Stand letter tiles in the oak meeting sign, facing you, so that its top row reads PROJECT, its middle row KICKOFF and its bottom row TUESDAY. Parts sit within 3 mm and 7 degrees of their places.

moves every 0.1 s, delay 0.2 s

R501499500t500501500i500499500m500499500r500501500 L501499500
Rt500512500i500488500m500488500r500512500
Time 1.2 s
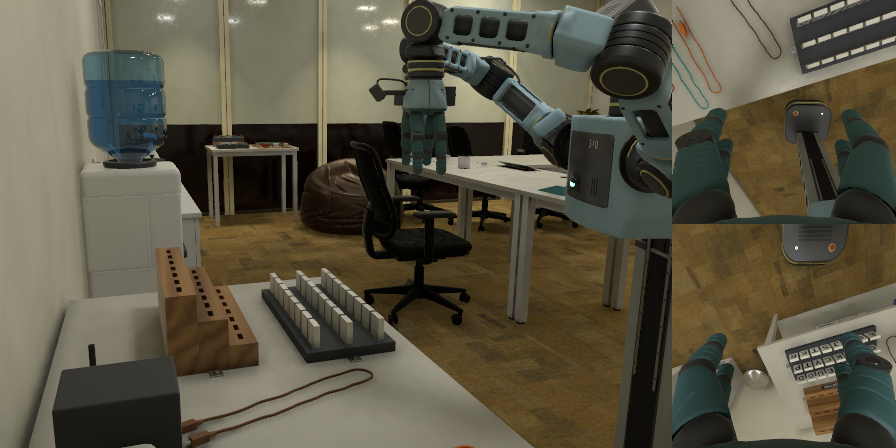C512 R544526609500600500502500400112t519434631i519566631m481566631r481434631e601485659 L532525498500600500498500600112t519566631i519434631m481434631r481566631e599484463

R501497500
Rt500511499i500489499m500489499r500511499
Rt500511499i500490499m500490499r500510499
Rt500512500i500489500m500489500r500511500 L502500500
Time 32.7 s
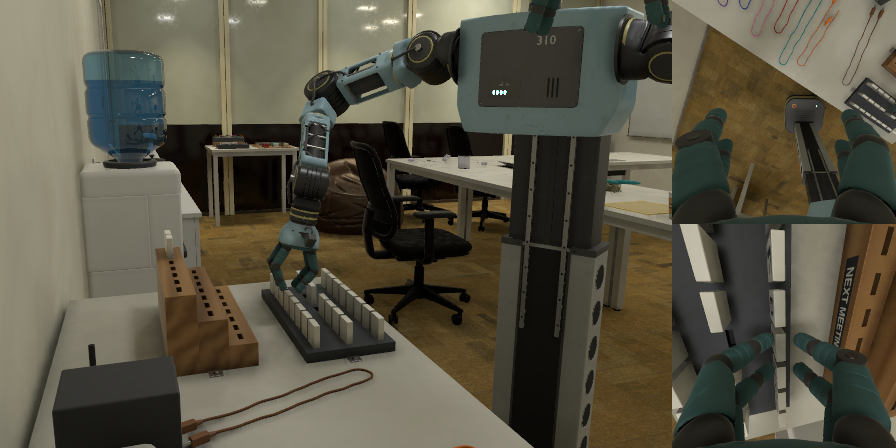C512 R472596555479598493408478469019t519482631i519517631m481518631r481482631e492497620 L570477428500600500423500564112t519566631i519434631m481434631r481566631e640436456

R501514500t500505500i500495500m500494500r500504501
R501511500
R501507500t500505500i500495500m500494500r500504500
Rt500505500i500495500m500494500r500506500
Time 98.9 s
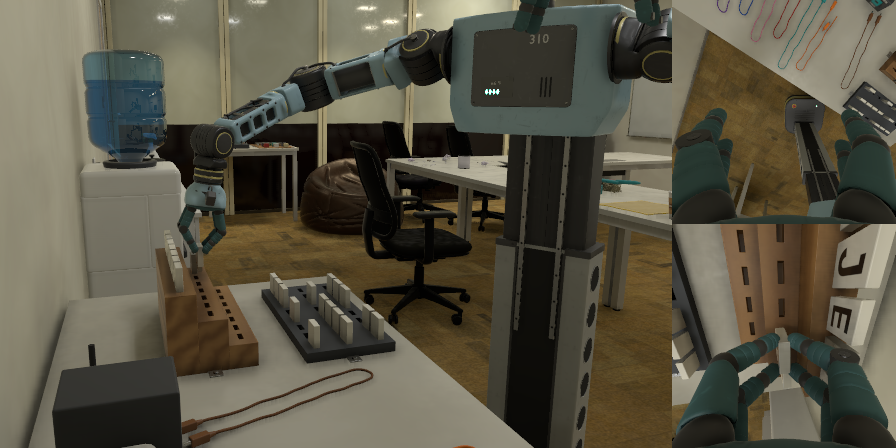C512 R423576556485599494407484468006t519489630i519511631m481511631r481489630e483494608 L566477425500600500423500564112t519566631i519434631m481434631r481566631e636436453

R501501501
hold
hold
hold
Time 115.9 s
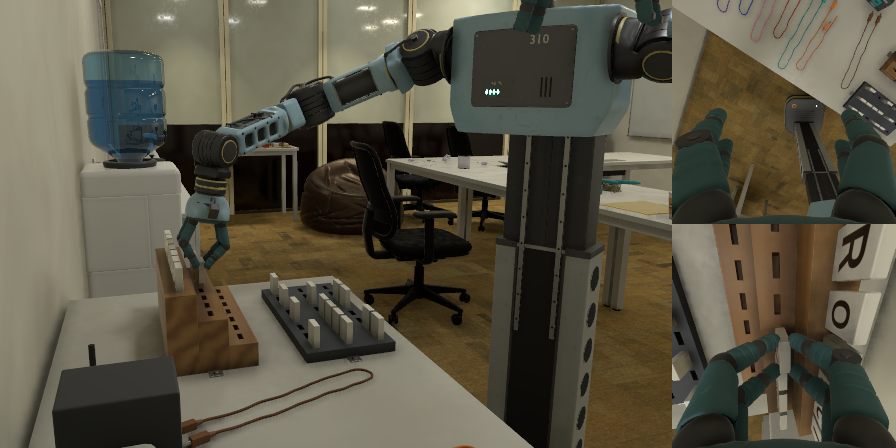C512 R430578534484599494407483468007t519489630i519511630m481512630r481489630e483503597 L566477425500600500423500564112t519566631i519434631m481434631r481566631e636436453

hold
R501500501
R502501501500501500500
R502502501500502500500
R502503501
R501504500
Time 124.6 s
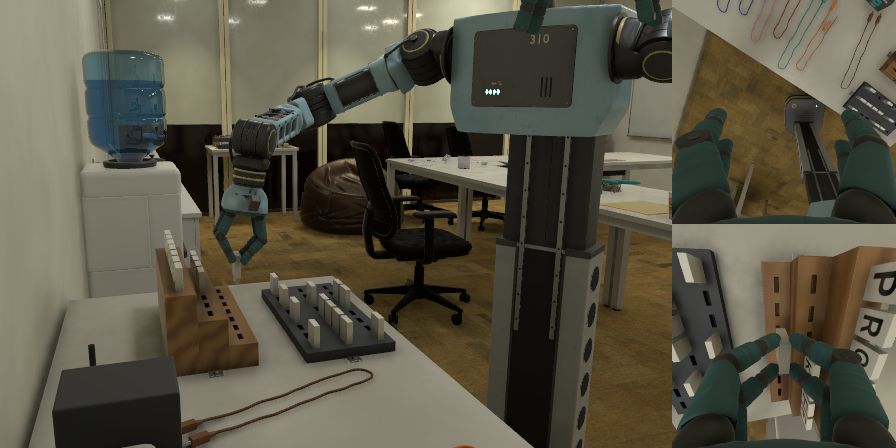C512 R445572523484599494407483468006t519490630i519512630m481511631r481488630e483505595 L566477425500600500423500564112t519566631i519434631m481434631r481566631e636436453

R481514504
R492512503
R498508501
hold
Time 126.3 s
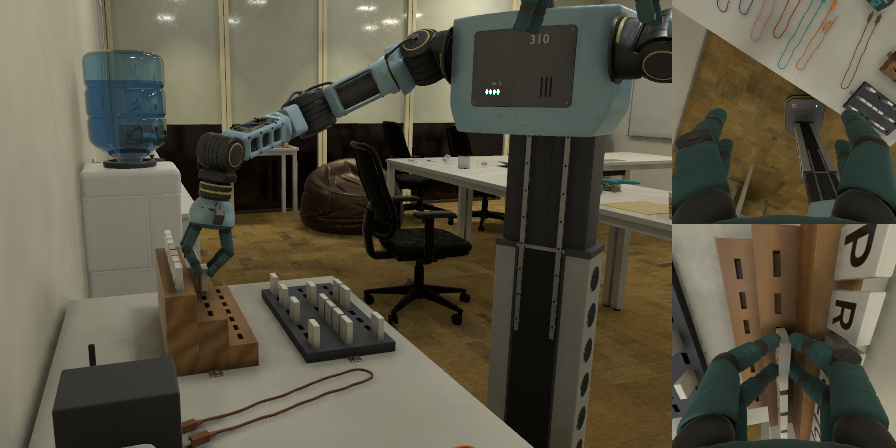C512 R434578524484598494407483467006t519490630i519512630m481511631r481488630e483507590 L566477425500600500423500564112t519566631i519434631m481434631r481566631e636436453

R502503501
R502505501
R501506501500499500500
R501507500
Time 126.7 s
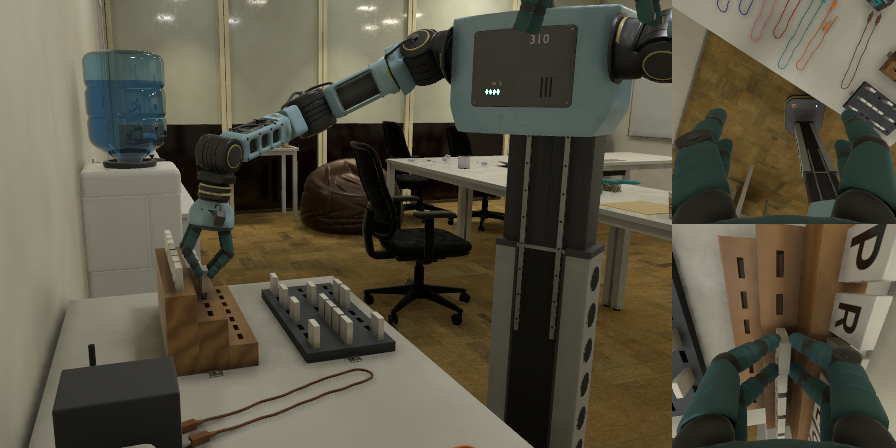C512 R434580524485599494408483464006t519490630i519512630m481511631r481488630e483508590 L566477425500600500423500564112t519566631i519434631m481434631r481566631e636436453

R501508501
hold
hold
hold
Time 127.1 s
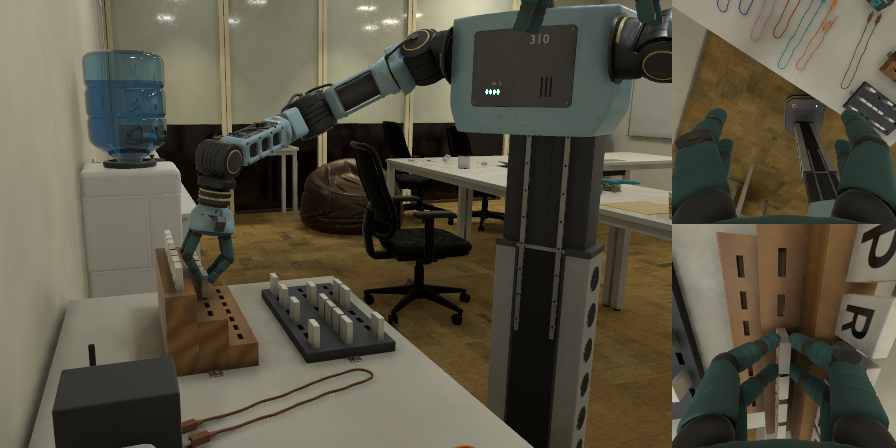C512 R434582524485599494408484464006t519490630i519512630m481511631r481488630e484509589 L566477425500600500423500564112t519566631i519434631m481434631r481566631e636436453

hold
R502500500t500510496i500484493m500485493r500516493
Rt500503499i500494498m500495498r500506498
R503499501t500499500i500501500m500501500r500499500
R503496501t500497500i500503500m500503500r500497500
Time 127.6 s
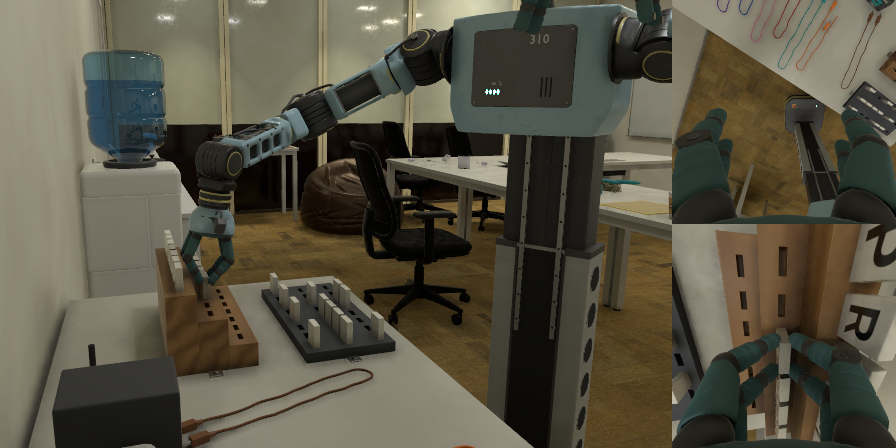C512 R434582524485599494408483464007t519489631i519512630m481511631r481488630e484509589 L566477425500600500423500564112t519566631i519434631m481434631r481566631e636436453

R502488501t500496500i500504500m500504500r500496500
R503480501
R507475501t500497500m500503500r500499500
R516476502t500498500m500503500r500499500e496488513
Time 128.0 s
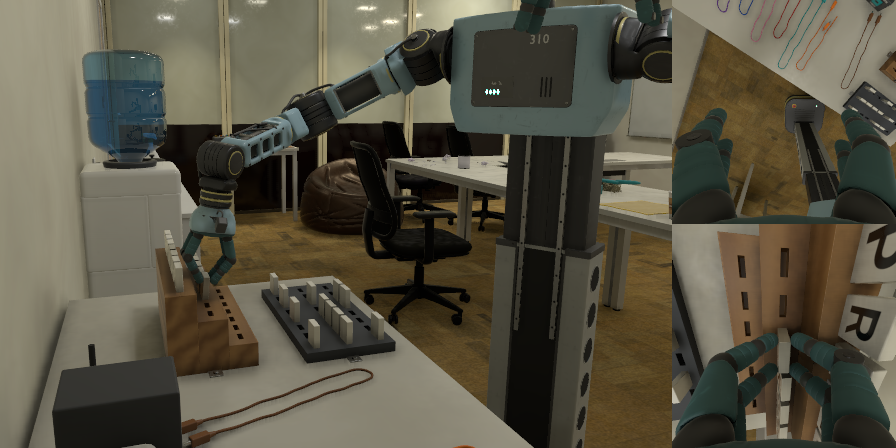C512 R434580524485599494408483464015t519485631i519516631m481515631r481484631e483508590 L566477425500600500423500564112t519566631i519434631m481434631r481566631e636436453

R530483502499501501500t500498500i500501500
R545491504r500499500
R559502504499501501500
R568510505500501501500r500499500
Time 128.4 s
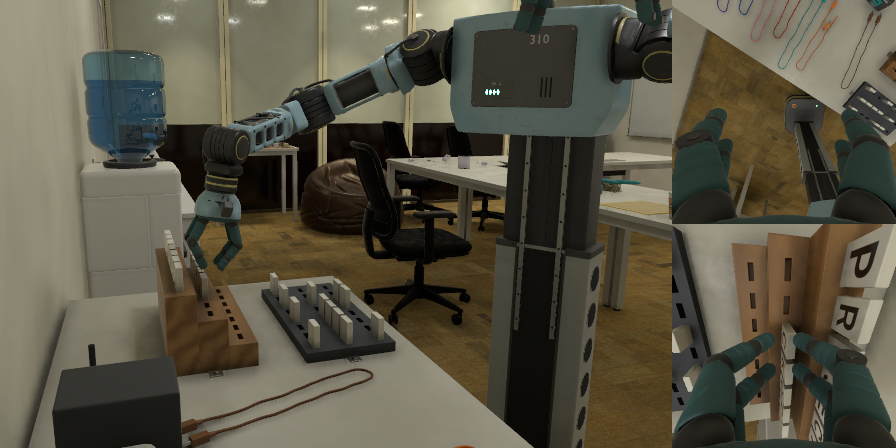C512 R440574524484598494408482464018t519483631i519517631m481517631r481483631e483504596 L566477425500600500423500564112t519566631i519434631m481434631r481566631e636436453

R573518505500501501500
R573522505500502501500
R573525505499502501500
R572527505499502501500
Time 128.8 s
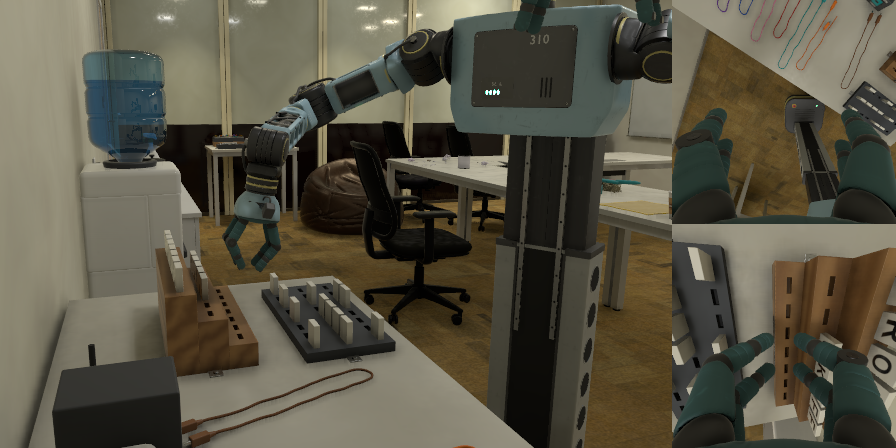C512 R464578525481598493408480466019t519482631i519518631m481518631r481482631e485505603 L566477425500600500423500564112t519566631i519434631m481434631r481566631e636436453

R571528505499501501500
R568529504499501501500
R559527504
R548524503500501501500
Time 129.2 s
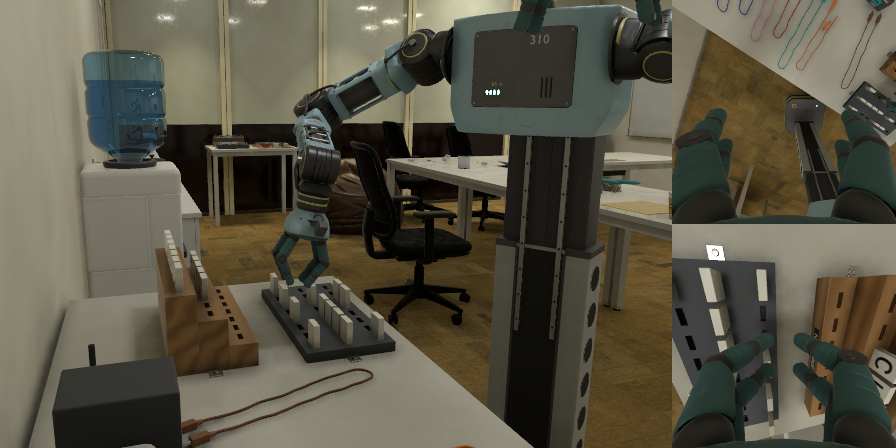C512 R486587527479598493408478467019t519482631i519518631m481518631r481482631e488511603 L566477425500600500423500564112t519566631i519434631m481434631r481566631e636436453

R531519502
R517514502
R506508501
hold
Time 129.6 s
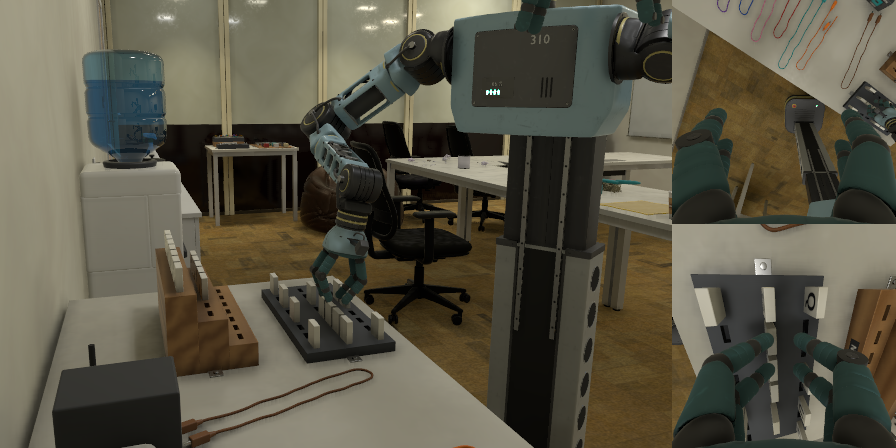C512 R498594527478597493408477468019t519482631i519518631m481518631r481482631e492517602 L566477425500600500423500564112t519566631i519434631m481434631r481566631e636436453

hold
hold
hold
R500506501
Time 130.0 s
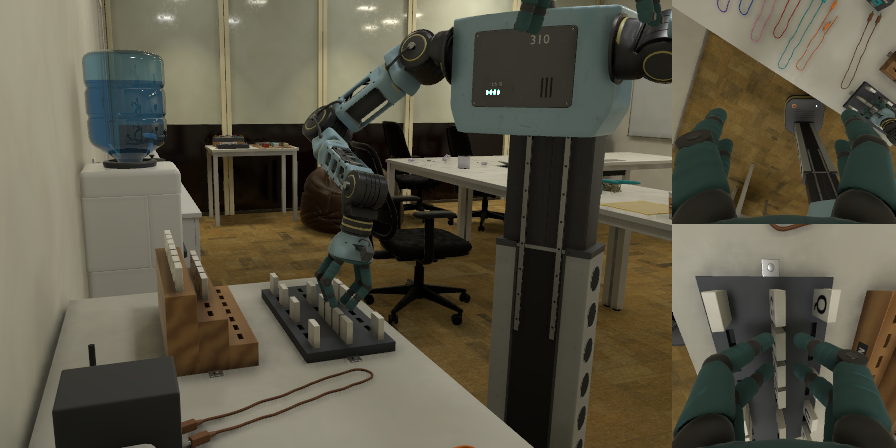C512 R498595527478597493408477468019t519482631i519518631m481518631r481482631e492518602 L566477425500600500423500564112t519566631i519434631m481434631r481566631e636436453

R500511501
R501515501
R501514501t500505500i500496500m500496500r500505500
R501511501
R500507500t500505500i500496500m500496500
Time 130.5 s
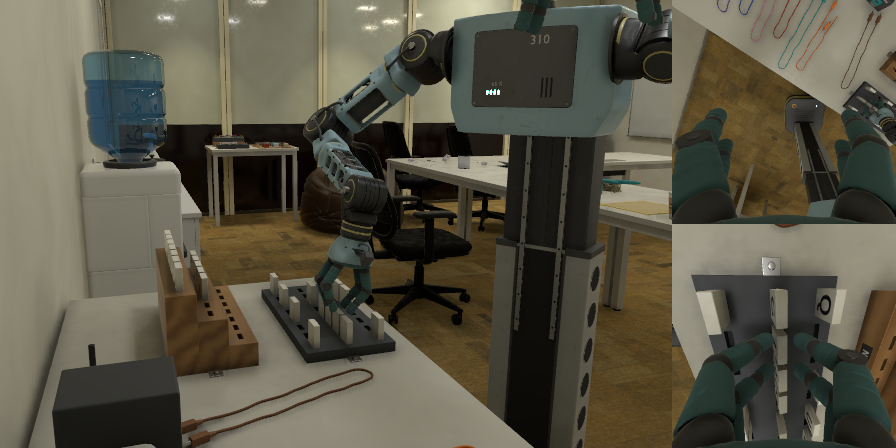C512 R498599528479597493408478468019t519482631i519518631m481518631r481482631e493519601 L566477425500600500423500564112t519566631i519434631m481434631r481566631e636436453

R500504500t500505500i500496500m500496500r500505500
Rt500501500i500498500m500495500r500505500
Rt500502499i500497499m500497499r500503499
R500499501t500507497i500488495m500488495r500511495
